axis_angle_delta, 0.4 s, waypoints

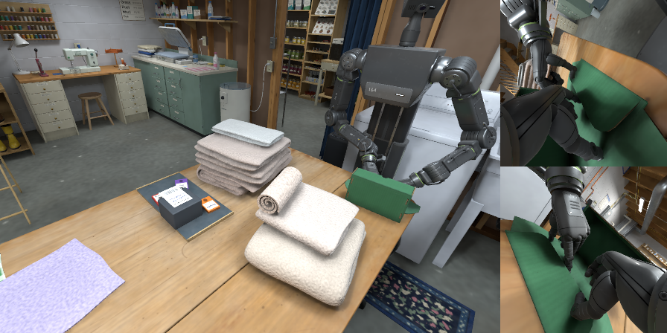R 300 104 23, 29 19 -94, 77 53 34, 18, tips 13 19 90, 14 62 91, 5 37 62, -8 34 55, -18 33 50. L 307 195 11, 43 0 -90, -2 100 -2, 57, tips 9 6 103, 13 -89 104, 5 -37 62, -8 -34 56, -18 -33 50. Base. Camera 1342 330 654, -63 -59 -51, -70 71 3

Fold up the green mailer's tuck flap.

right position: -3.5 -0.4 3.7; rotation: -0.05 0.09 -0.99 4.4; gripper: 2.2; thumb: 0.1 -0.4 0.2; index: 0.0 0.0 0.1; middle: 0.0 0.0 0.0; little: 0.0 0.0 0.0
left position: -0.1 0.3 -1.0; rotation: 0.65 0.58 -0.49 1.0; gripper: 4.1; thumb: 0.7 0.1 0.0; index: 0.7 1.3 0.4; middle: 0.0 0.0 0.1; ring: 0.0 0.0 0.0; little: 0.0 0.0 0.0
base: 0.0 0.0 0.0
